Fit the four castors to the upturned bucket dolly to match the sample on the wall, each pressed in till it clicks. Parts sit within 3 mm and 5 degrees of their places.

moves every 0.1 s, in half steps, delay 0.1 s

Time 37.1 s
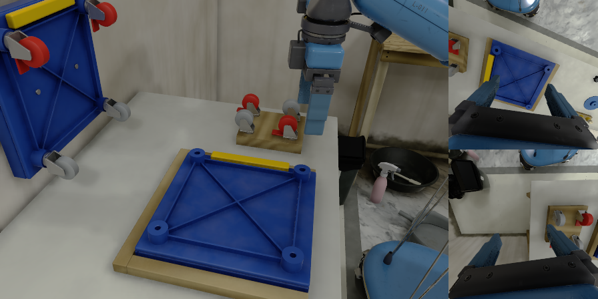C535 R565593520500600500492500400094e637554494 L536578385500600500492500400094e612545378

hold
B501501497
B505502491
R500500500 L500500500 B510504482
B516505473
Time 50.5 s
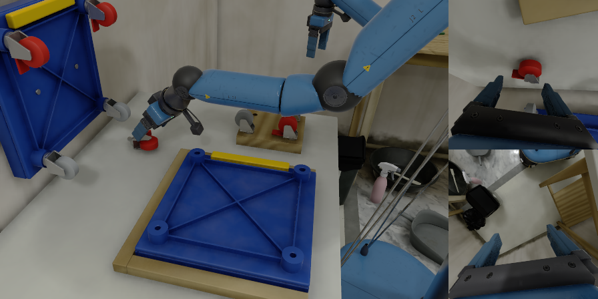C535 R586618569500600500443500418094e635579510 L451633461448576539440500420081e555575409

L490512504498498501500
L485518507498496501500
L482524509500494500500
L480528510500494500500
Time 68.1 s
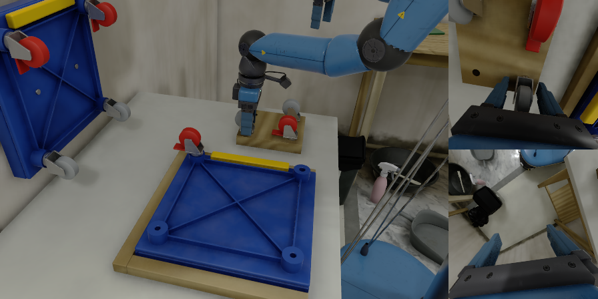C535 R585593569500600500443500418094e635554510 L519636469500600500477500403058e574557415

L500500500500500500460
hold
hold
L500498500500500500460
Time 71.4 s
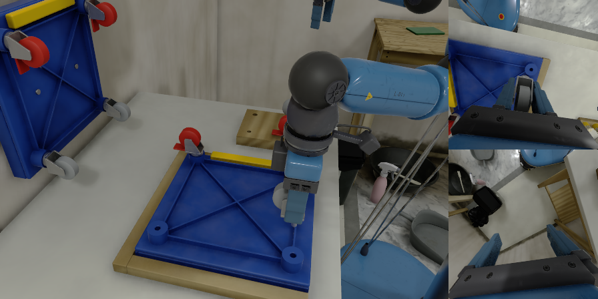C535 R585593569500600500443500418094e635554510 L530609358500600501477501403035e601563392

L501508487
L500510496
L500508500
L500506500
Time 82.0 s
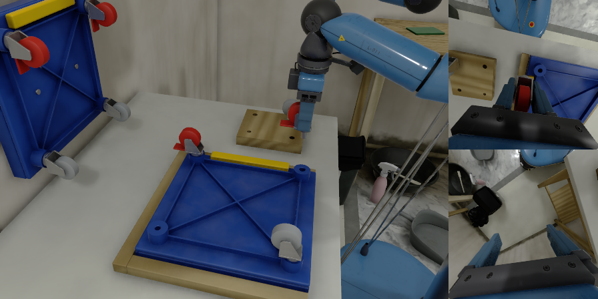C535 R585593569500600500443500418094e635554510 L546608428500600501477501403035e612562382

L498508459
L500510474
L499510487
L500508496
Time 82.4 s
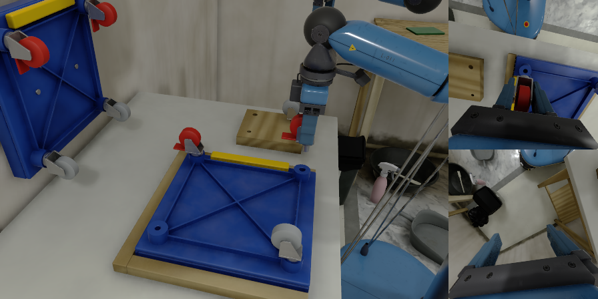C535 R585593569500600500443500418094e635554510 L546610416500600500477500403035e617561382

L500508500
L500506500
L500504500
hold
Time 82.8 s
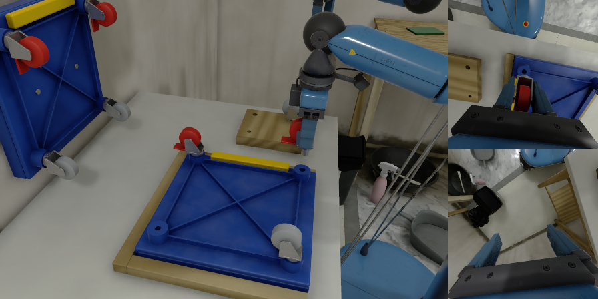C535 R585593569500600500443500418094e635554510 L545612415500600500477500403035e617561382

hold
hold
hold
L499516498
L499532498
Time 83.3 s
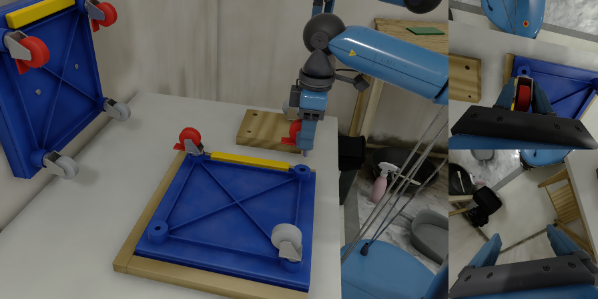C535 R585593569500600500443500418094e635554510 L545612415500600500477500403035e617561382

L499538498
L500534500
L500528500
L500522500
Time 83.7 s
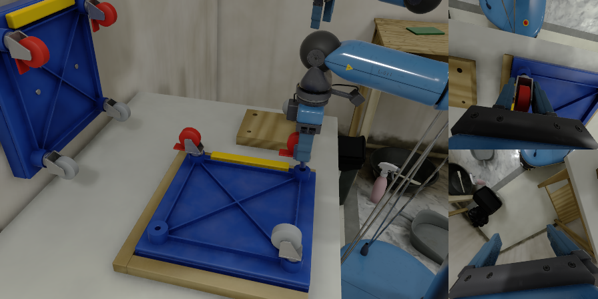C535 R585593569500600500443500418094e635554510 L545621415500600500477500403035e618561382

L500520500
L502524499
L502524499
L500522500
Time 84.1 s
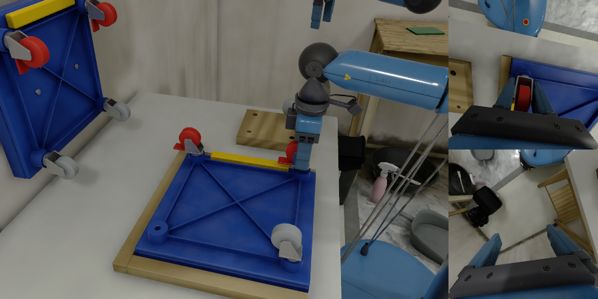C535 R585593569500600500443500418094e635554510 L545626415500600500477500403035e618561382

L500520500
L502522499
L500524500
L500522500
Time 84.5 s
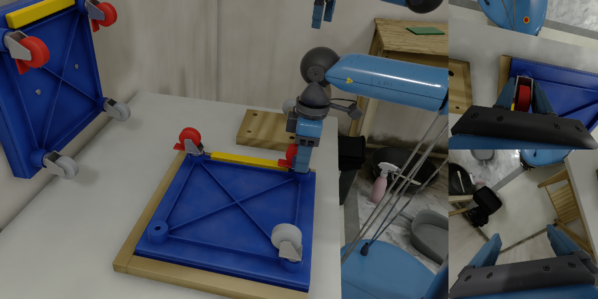C535 R586592569500600500443500418094e635554510 L545627415498600500477500403036e618561382

L502514499
L502506499
L500498500
L500494500
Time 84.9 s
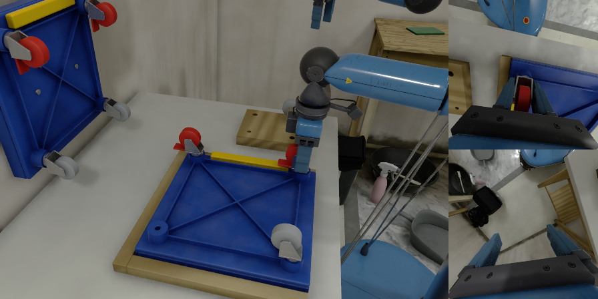C535 R586593569500600500443500418094e635555510 L545627415499600500477500403036e618561382

hold
L498492501
hold
hold
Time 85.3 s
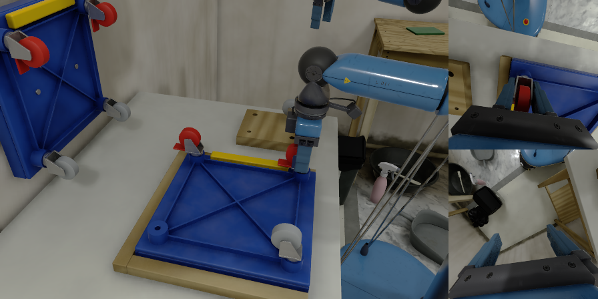C535 R585593569500600500443500418094e635555510 L545627415500600500477500403035e618561382

L500494500500500500523
hold
hold
hold
hold
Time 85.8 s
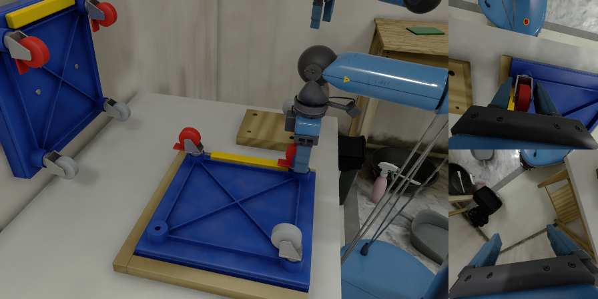C535 R585593569500600500443500418094e635554510 L545626415500600500477500403053e617561382

hold
L500500500
L500484500
L500464500
L501442502
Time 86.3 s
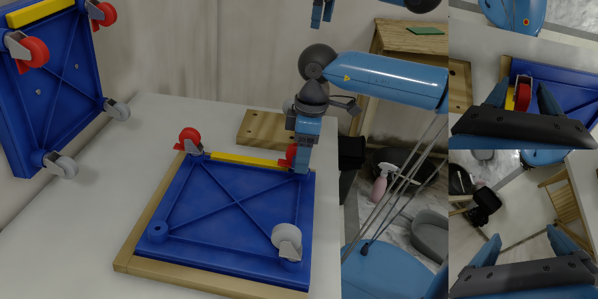C535 R585593569500600500443500418094e635554510 L545626415500600500477500403058e617561382

L503430508
L504438526
L506454548500500500500
L509476570
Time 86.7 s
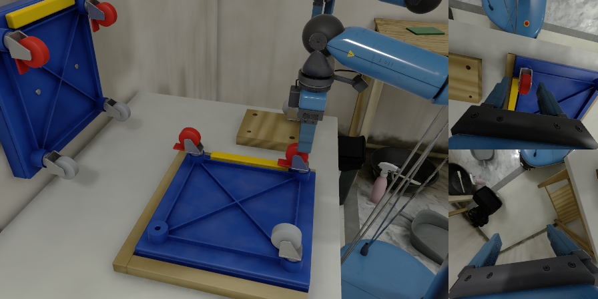C535 R586593569500600500443500418094e635554510 L546611418500600500477500403058e616561381

L510494588
L512500599
L513500600
L513500600
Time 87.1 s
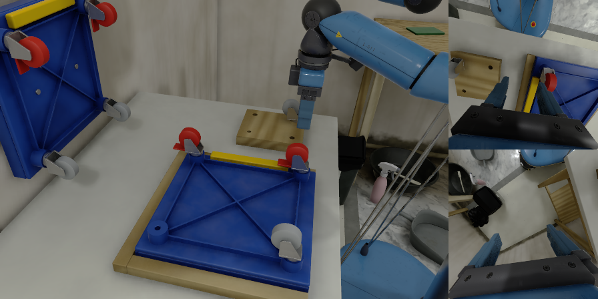C535 R585593569500600500443500418094e635554510 L548608436500600499477499403058e606563383

L513500600
L513500600
L513504600
L512510599
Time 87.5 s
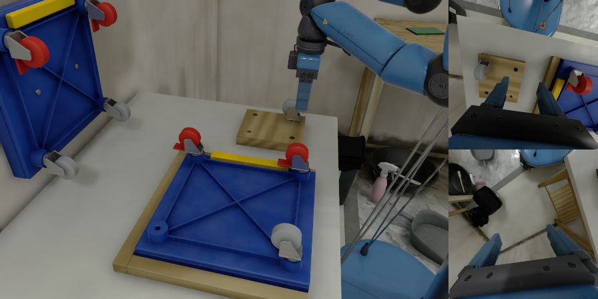C535 R585593569500600500443500418094e635554510 L551608458500600499477499403058e596563394

L511514597
L512522587
L510530572
L506536548
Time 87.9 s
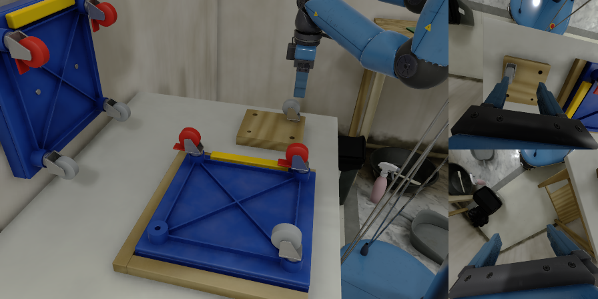C535 R585593569500600500443500418094e635554510 L553612479500600499477499403058e589561408

L504536528
L501528513
L500516504
L500508500
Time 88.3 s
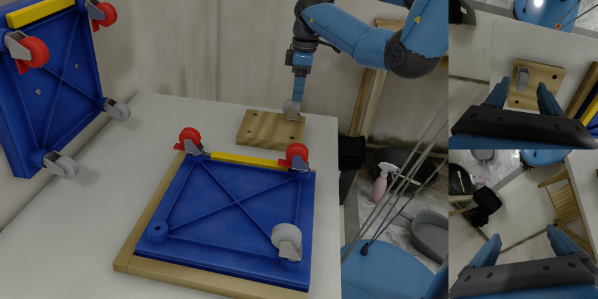C535 R585593569500600500443500418094e635554510 L554619486500600499477500403058e588560414

L500504500
hold
hold
hold
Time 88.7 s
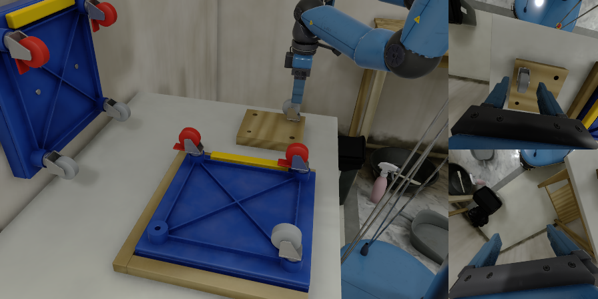C535 R585593569500600500443500418094e635554510 L554620486500600500477500403058e588560414

L500514500
L500530500
L499544498
L500552500
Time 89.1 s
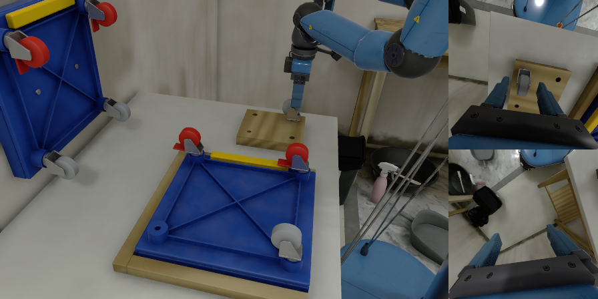C535 R585593569500600500443500418094e635554510 L554625487500600500477500403058e587560414

L500550500
L500540500
L500524500
L500512500
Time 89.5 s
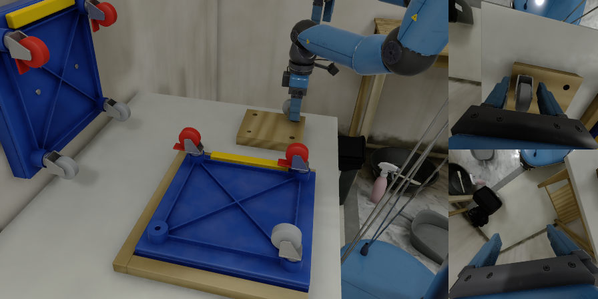C535 R585593569500600500443500418094e635554510 L554635486500600500477500403058e587559415

L500504500
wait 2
L500500500500500500460
L500500500500500500460
L500500500501500502460
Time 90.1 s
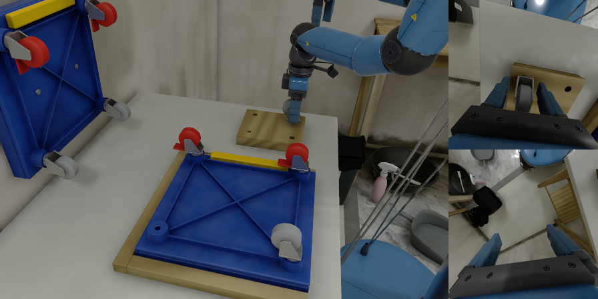C535 R585593569500600500443500418094e635554510 L554636487500600500477500403058e587559416

hold
L502498499500502500460
L502498499500500500490
L500488500500500500490
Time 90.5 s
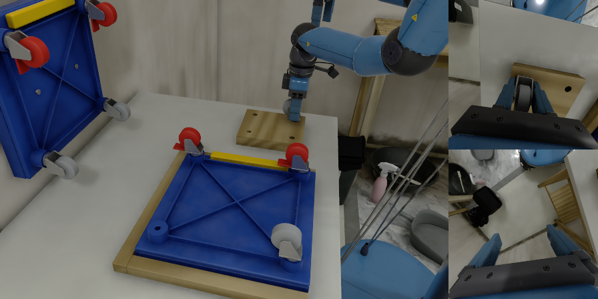C535 R585593569500600500443500418094e635554510 L554636486500600500476500403036e587559415

L500472500500500500490
L498448497
L495426492
L484418475
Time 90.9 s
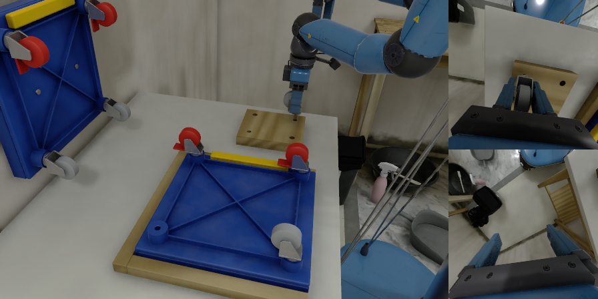C535 R585593569500600500443500418094e635554510 L554628486500600501477501403035e587560414

L470422455
L454438439
L444456426
L441470417
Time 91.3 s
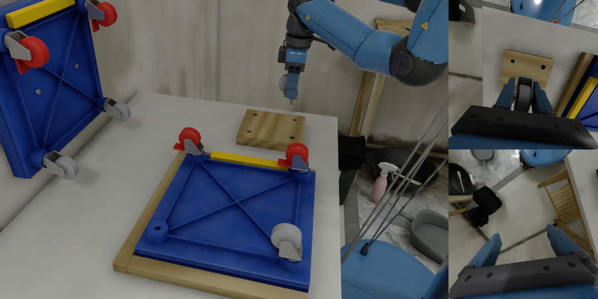C535 R586593569500600500443500418094e635554510 L546612476500600501477501403035e588561408

L440480415
L439488413
L437494415
L437498415
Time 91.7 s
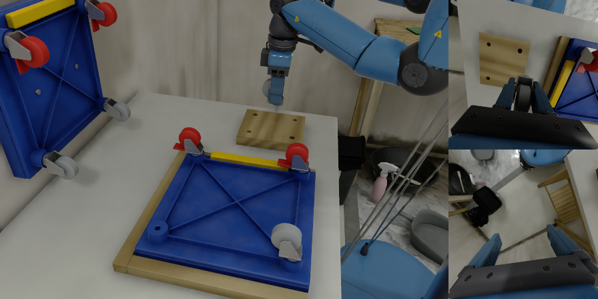C535 R585593569500600500443500418094e635554510 L533608457500600501477501403035e589562401

L437498415
L439500413
L439502413
L436500413
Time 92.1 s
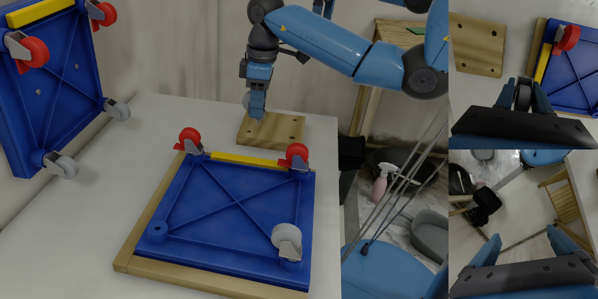C535 R585593569500600500443500418094e635554510 L521608441500600501477501403035e587563397

L436500413
L437500415
L437500415
L436500413
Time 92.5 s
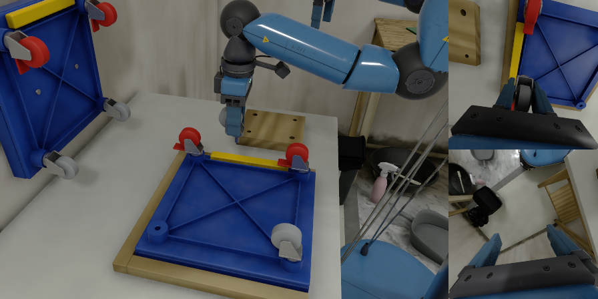C535 R585593569500600500443500418094e635554510 L506608420500600501477501403035e582562396

L436500413
L437498415
L436498413
L437500412
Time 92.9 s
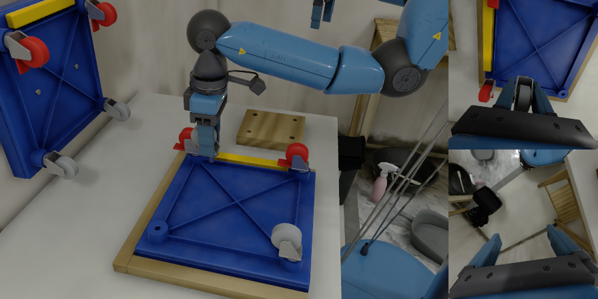C535 R585593569500600500443500418094e635554510 L492608401500600501477501403035e572560394

L439500413
L439500418
L441500421
L449500430
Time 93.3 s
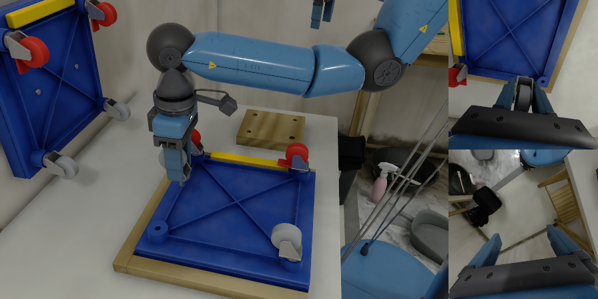C535 R585593569500600500443500418094e635554510 L478608382500600501477501403035e560555388

L460502445
L473502460
L481502474
L489504486
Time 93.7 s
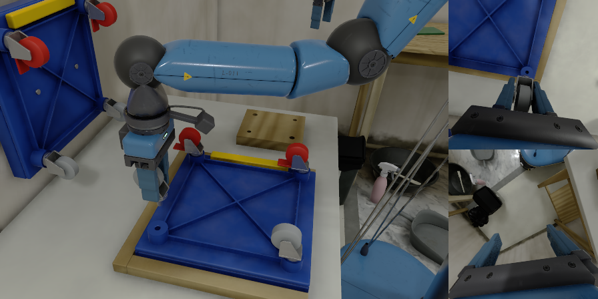C535 R585593569500600500443500418094e635554510 L470609371500600501477500403035e550550383

L497508495
L502510499
L500506500
L500504500
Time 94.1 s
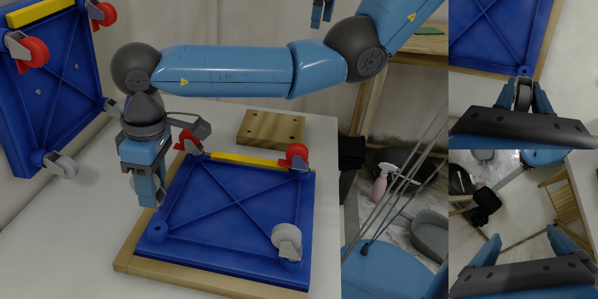C535 R585593569500600500443500418094e635554510 L470611370500600500477500403035e549548383

L500502500
hold
L500500500
hold
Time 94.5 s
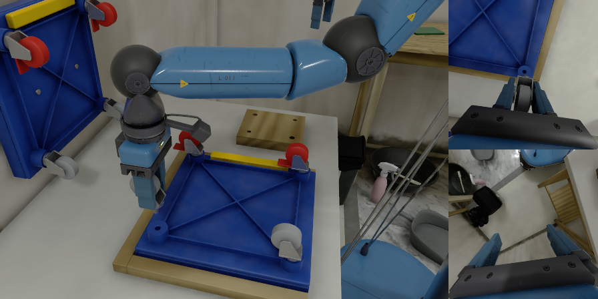C535 R585593569500600500443500418094e635554510 L469612370500600500477500403035e549548383

hold
hold
L499514498
L499530498
L501536497
